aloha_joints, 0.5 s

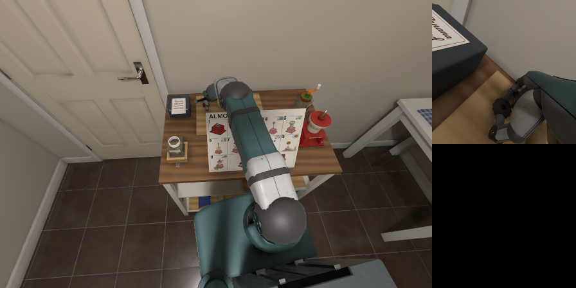R joints -3 75 60 7 8, 788 61 866, 1 9 -100, 100 -6 0, 20, tips 17 22 106, 17 70 108, 6 44 69. Torso joints 766. Base. Head -12 58. Camera 8 159 1702, 51 -11 -85, -20 -98 0
[-0.057, 1.315, 1.048, 0.125, 0.147, 0.20, 0.017, 0.022, 0.106, 0.017, 0.070, 0.108, 0.006, 0.044, 0.069, 0.766, 0.000, 0.000, 0.000, -0.202, 1.019]

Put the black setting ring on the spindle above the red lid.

[0.025, 1.089, 1.290, 0.110, 0.146, 0.16, 0.017, 0.024, 0.106, 0.018, 0.066, 0.107, 0.006, 0.044, 0.067, 0.766, 0.000, 0.000, 0.000, -0.200, 1.020]
